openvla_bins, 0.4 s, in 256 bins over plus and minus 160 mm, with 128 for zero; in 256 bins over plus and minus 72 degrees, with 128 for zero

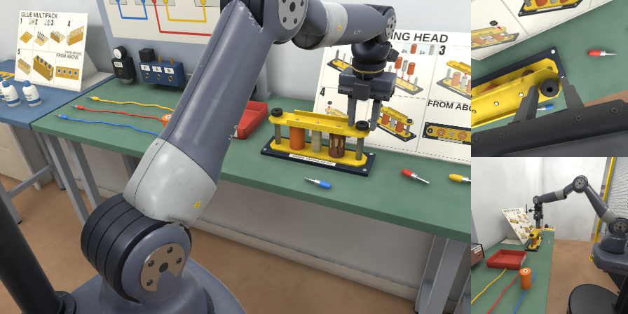R 294 -80 873, 9 83 55, 83 24 -50, 40. Camera 565, -9 -83 -56

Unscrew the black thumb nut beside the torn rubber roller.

128 129 128 128 128 128 92
